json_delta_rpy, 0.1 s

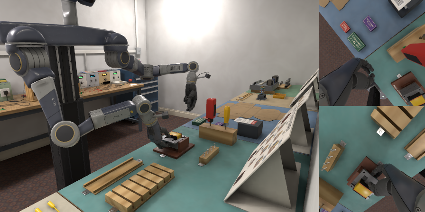R 398 220 84, 4 92 -38, 7 -38 -92, 19, tips 17 49 121, 22 84 126, 4 83 126, -9 33 68, -20 34 62. L 334 509 162, 0 -77 -64, 0 -64 77, 9, tips 18 -56 117, 21 -80 126, 4 -80 125, -9 -33 67, -20 -34 62. Base. Camera 934 -541 479, -59 77 -25, 79 61 -2

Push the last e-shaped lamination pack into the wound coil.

{"right": {"grip": 0.15, "thumb": {"thumb_x": 0.2, "thumb_y": 4.6, "thumb_z": -1.7}, "index": {"index_x": -1.0, "index_y": -2.4, "index_z": 0.7}, "middle": {"middle_x": 0.0, "middle_y": -2.4, "middle_z": 0.0}}}
